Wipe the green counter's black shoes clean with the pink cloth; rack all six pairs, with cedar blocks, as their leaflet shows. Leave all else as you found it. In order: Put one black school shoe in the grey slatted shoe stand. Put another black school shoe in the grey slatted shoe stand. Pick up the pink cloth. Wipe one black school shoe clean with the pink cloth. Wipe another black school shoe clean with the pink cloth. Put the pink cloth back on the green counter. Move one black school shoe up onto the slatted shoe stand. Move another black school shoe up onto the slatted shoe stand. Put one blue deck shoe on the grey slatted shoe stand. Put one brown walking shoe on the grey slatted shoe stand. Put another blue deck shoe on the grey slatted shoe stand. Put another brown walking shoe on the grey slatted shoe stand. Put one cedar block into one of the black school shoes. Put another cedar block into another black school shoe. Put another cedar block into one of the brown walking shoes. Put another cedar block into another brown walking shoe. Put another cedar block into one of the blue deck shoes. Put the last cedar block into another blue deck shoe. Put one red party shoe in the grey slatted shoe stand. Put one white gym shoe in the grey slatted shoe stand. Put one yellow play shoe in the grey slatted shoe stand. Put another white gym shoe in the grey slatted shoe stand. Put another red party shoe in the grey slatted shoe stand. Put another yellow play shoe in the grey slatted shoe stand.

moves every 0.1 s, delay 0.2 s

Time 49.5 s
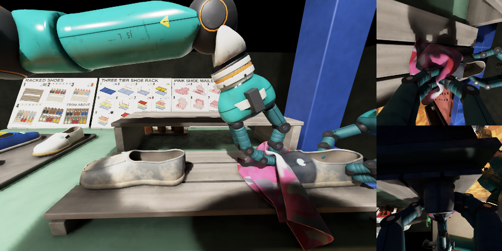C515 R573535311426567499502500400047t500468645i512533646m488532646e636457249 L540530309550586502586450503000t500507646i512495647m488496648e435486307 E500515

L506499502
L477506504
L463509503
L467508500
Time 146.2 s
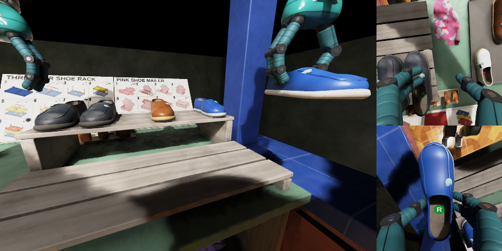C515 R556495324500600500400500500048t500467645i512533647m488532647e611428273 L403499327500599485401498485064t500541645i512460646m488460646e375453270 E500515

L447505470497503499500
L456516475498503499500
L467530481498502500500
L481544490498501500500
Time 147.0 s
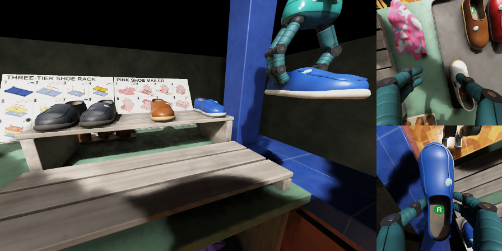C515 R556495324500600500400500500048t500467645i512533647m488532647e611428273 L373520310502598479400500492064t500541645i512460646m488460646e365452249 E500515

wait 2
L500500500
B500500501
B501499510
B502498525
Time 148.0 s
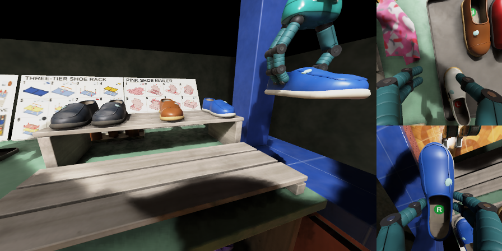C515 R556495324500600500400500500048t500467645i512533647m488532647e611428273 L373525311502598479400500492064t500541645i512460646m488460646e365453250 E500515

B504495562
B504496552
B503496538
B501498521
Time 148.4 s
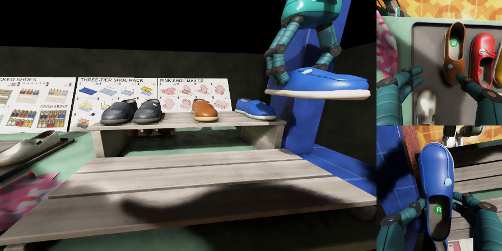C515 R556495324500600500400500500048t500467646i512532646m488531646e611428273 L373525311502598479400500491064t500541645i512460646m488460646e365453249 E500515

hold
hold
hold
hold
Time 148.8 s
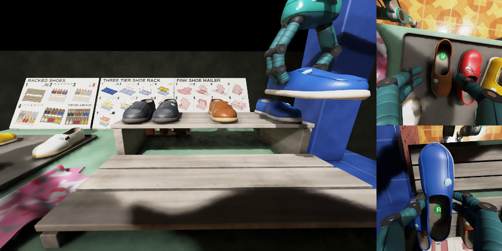C515 R556495324500600500400500500048t500467646i512532646m488531646e611428273 L373525311502598479400500492064t500541645i512460646m488460646e365453249 E500515

hold
hold
L498507495500501500500
L496514491
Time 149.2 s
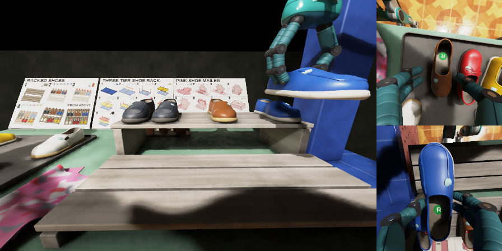C515 R556495324500600500400500500048t500467646i512532646m488531646e611428273 L373525311502598479400500492064t500541645i512460646m488460646e365453249 E500515

L495519490500501500500
L496522491
L498524495501501500500
L499523499t500496500i500504500m500504500
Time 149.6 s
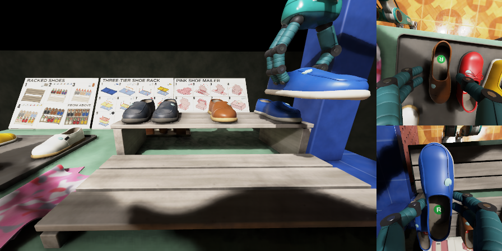C515 R556495324500600500400500500048t500467646i512532646m488531646e611428273 L372530308501598479400500493064t500541645i512460646m488460646e365453248 E500515

L500521500500500500500t500495500i500505500m500505500
L500517500t500495500i500505500m500505500
L499510500t500495500i500505500m500505500
Lt500495500i500505500m500505500
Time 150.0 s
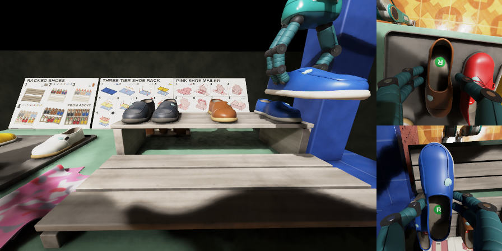C515 R556495324500600500400500500048t500467646i512532646m488531646e611428273 L371540306501598479400500494059t500539645i512463646m488463646e365456249 E500515

Lt500495500i500505500m500501500
Lt500499500i500501500
Lt500490498i500507499m500508499
Lt500481495i500514497m500516497
R500500501 L500499500t500474492i500520495m500521495
R499500507t500526492m500480494 L500491500
R497499516 L501480500t500474492i500520495m500521495
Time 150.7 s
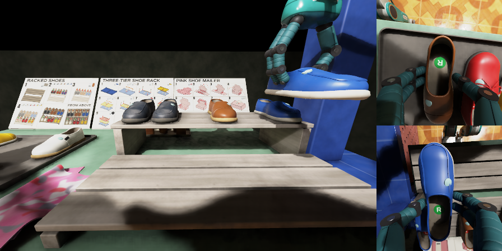C515 R556495324500600500400500500048t500467646i512532646m488531646e611428273 L371542306501598479400500493049t500533645i512468647m488466647e365456249 E500515

R494499531 L504465502500502500500
R491499544 L509454504501506499500m500521495
R490500552 L523456510502516497500
R489499555 L538466517504526495500
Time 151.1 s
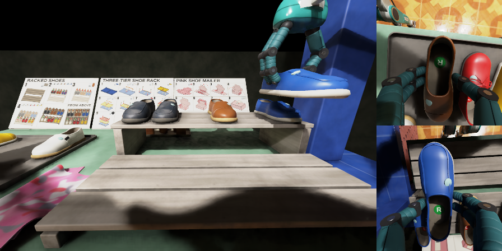C515 R554495332500600500400500500048t500467646i512532646m488531646e607428278 L372534307501598479400500495048t500533645i512468646m488466647e365454248 E500515

R490500554501500500500 L549475522504533494500
R491500549 L553479524505536495500
R493499536 L556480525505538495500e509505529
R495499523 L556479525505539495500e513503534
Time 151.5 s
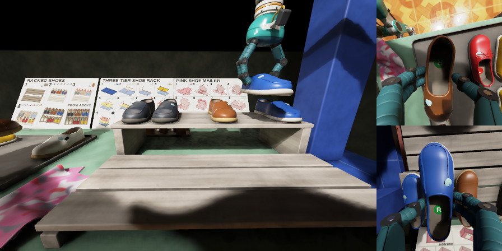C515 R550495354500600499400500500048t500467646i512532646m488531646e591433291 L386518313501599484405506529048t500533645i512468646m488466647e366453251 E500515

R498499511 L556480524505538496500
L556481524506538497500
L556480525506539498500
L556480525505538498500
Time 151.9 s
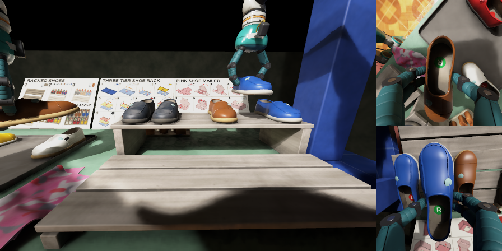C515 R548495365500600499400500500048t500467646i512532646m488531646e581437298 L411510324500600491437507577048t500533645i512468646m488466647e371456265 E500515

L557480525505538499500
L556481525506538500500
L555480525506539501500
L555480524505539501500e543493532
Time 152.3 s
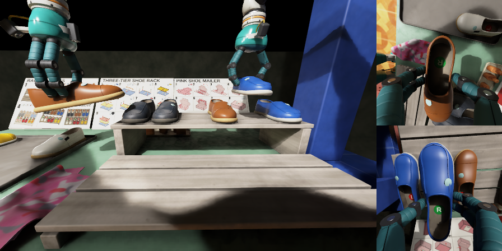C515 R548495365500600500400500500048t500467646i512532646m488531646e581437297 L435501335500600499490501600048t500533645i512468646m488466647e384458283 E500515

L556480524505538502500e546489528
L556481524505538503500e548484523
L556480524505539503500e551480519
L556480525506539504500e553483515
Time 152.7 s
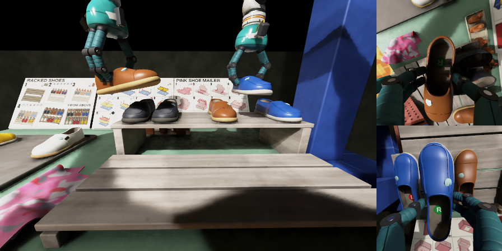C515 R548495365500600500400500500048t500467646i512532646m488531646e581437298 L460493346500600506547495588048t500533645i512468646m488466647e403455297 E500515

L556480525506538505500
L555482524505537505500
L550489522505535505500
L543499519505530505500
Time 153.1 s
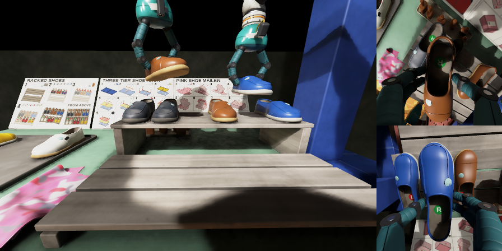C515 R548495365500600500400500500048t500467646i512532646m488531646e581437298 L484484356499599514588494548048t500533645i512468646m488466647e428447304 E500515

R500499500 L530517514504521504500
L517533509502512502500
L505534504501505501500
L501525501
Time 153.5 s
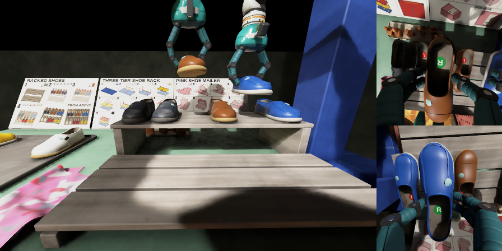C515 R548495365500600500400500500048t500467646i512532646m488531646e581437298 L503484364499598520600499505048t500533645i512468646m488466647e449446305 E500515

L499512500
hold
hold
hold
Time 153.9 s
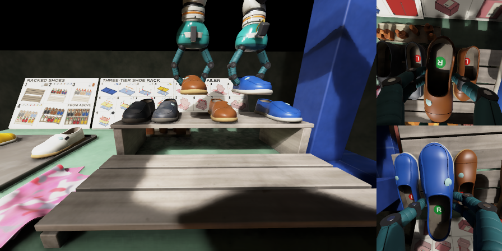C515 R548495365500600500400500500048t500467646i512532646m488531646e581437297 L505495365499598521600501501048t500533645i512468646m488466647e448452306 E500515

hold
R502506500500498499500 L503507501499500499500
R504514500500497498500 L506516502498501499500
R503525500500498499500 L505528501
R502533500e505510502 L501534501
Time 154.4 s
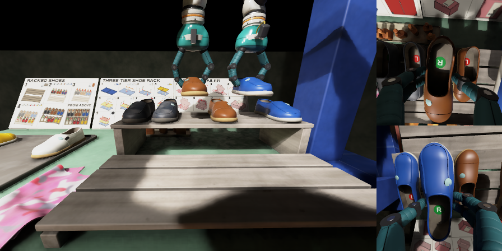C515 R548497365501600500400501498048t500467646i512532646m488531646e581437298 L506498366500598520600499501048t500533645i512468646m488466647e448453307 E500515

R500530499e503508502 L500530500
R500521500 L500522500
R500515500 L500516499
R500515499t500520495i500484496m500485496 L500514499t500480495i500515497m500516497
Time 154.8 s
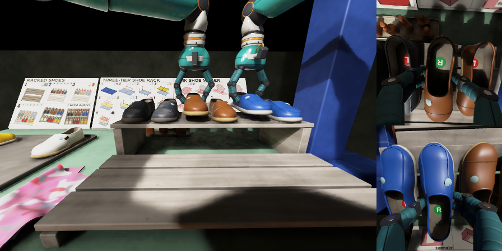C515 R549509365501600500400501497048t500467646i512532646m488531646e583441298 L506510366501598519600499500048t500533645i512468646m488466647e448460308 E500515

R500507500t500507499i500494499m500495499 L500507500t500493499i500505499m500506499
R500501500t500499500i500501500m500501500 Lt500501500i500499500m500499500
Rt500498500i500502500m500502500 Lt500502500i500498500m500498500
Rt500497500i500503500m500503500 Lt500503500i500497500m500497500
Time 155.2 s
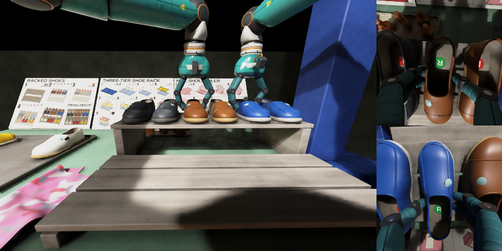C515 R549514365501600500400501497049t500466646i512533647m488532647e583444299 L506515366501598520600499500050t500534645i512468646m488466647e448462308 E500515

Rt500496500i500504500m500504500 Lt500504500i500496500m500496500
Rm500504500 Lm500496500
Ri500502500 Lm500496500
hold
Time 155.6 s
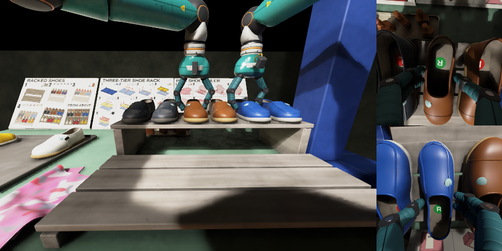C515 R549514365501600500400501497057t500462646i512536647m488535647e583444299 L506515366500598519600500500057t500537645i512464646m488463646e448462308 E500515

hold
Lm500498500
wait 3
R500490500 L500490500
R500479498500499500500 L500478500
R502470489500496500500 L500460500i500499500m500502500
